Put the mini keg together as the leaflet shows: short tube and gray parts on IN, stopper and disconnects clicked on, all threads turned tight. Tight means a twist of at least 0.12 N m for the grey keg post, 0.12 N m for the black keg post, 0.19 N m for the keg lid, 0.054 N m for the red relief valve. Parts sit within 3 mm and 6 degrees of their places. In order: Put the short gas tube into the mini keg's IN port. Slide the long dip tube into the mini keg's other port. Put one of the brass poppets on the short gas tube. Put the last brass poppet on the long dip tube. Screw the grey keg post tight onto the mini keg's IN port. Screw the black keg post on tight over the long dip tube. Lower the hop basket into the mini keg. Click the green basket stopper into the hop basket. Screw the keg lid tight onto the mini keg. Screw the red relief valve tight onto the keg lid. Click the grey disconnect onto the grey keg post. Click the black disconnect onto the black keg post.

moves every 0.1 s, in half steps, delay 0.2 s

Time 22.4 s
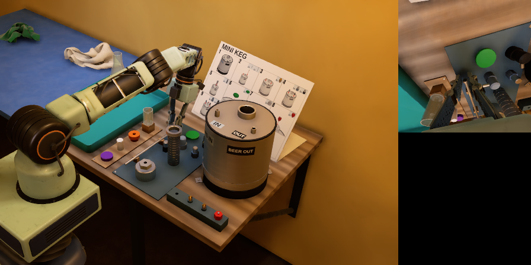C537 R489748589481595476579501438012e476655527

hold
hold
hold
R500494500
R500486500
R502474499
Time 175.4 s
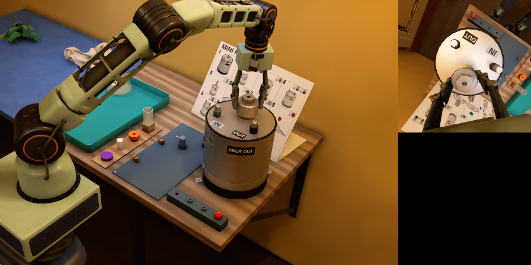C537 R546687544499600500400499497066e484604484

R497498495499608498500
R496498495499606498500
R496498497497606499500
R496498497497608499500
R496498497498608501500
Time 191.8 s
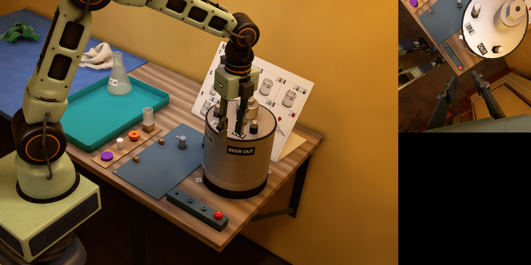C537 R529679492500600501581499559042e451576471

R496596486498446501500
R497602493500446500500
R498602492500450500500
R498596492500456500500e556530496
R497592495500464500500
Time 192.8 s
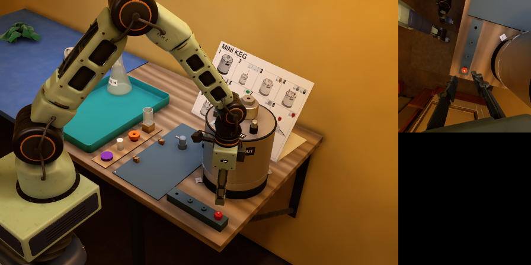C537 R526726484499600499513501599042e473589470

R500510500500500500500
hold
hold
hold
hold
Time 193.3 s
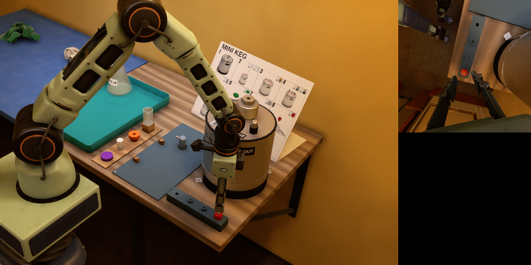C537 R526732484499600500513500599042e476592471

R500504500500500500493
R499510498500500500491
R499522498
R497530499502500499500
R497534499
R499532498
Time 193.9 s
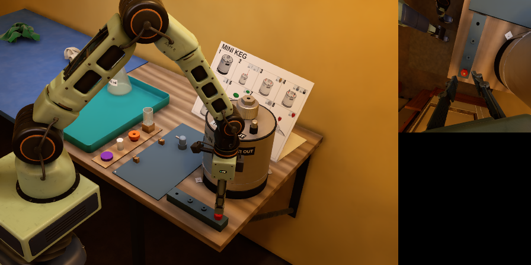C537 R526734484499600500513500599041e478593471

R500530500
R500524500
R500516500
R500510500
hold
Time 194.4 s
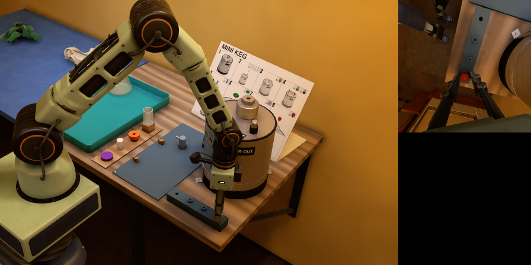C537 R526743484500600501513499599033e482598472

hold
R500500500500502500475
hold
R500500500500500500500
hold
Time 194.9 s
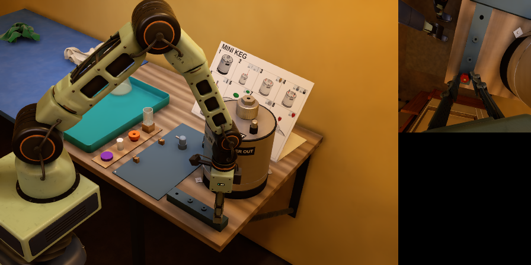C537 R526744484500600501514499599030e483599472

hold
hold
hold
hold
R500494500
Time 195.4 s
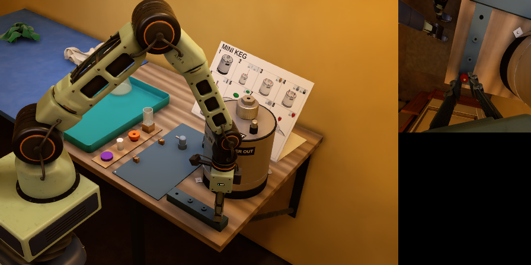C537 R526744484500600501513499599020e483599472

R500486500
R501472502500494500500
R502456504500486500500
R502436510500470500500
R505420515500454500500
R508408523500434500500
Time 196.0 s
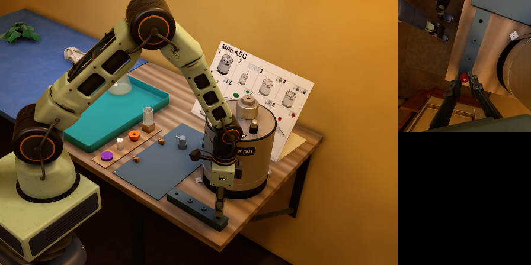C537 R526738484500600501508499600020e480595471

R508402527500420500500
R511396528498414501500
R511396528499414503500
R512398530501414502500
R510398531500414500500
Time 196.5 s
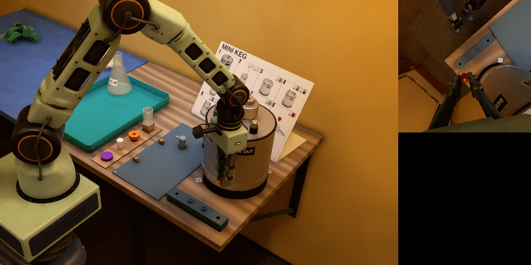C537 R528712490501600500447500585020e467584465

R509396529500412500500
R510398531501412502500
R515410537501414502500
R518422547500414500500e514508496
R522446565500414500500
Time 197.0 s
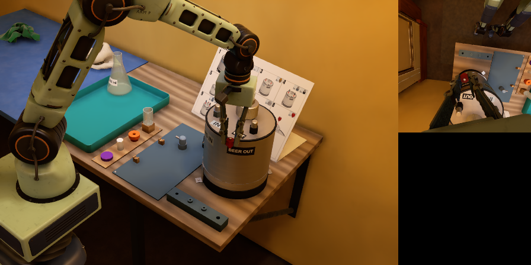C537 R531684498500600500402500518020e459579461

R529470579500414500500
R534490595501412502500
R534500601501414502500
R535504603502414499500
R534506601502416499500
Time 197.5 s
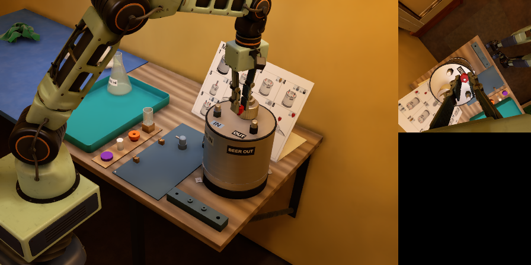C537 R537670516499600500421499439020e469586465

R529508586502428499500
R522512565501446497500
R513510541501466497500
R506508522502482499500
R503506507
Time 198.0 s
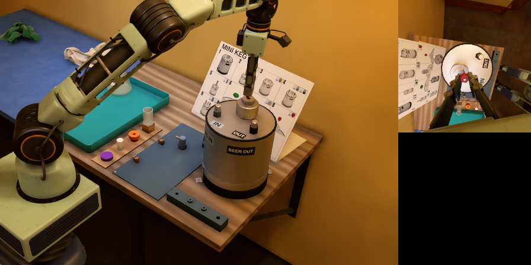C537 R546672540499600499479499402020e484602479

hold
hold
hold
hold
R500502500
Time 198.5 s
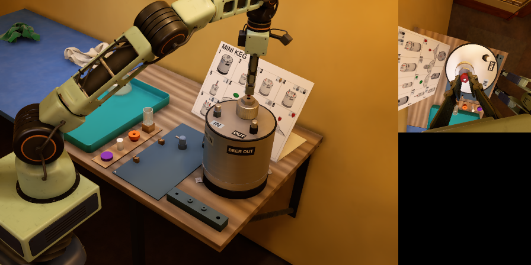C537 R546673543499600500486500401020e485604481

R497504499
R497506499
R500506500
R500510500
R500510500
R500508500
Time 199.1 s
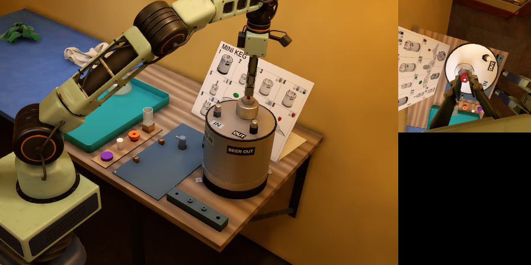C537 R546674543499600500486500401020e485604481

R500510500
hold
R500508500500498500500
hold
R497502499500500500500
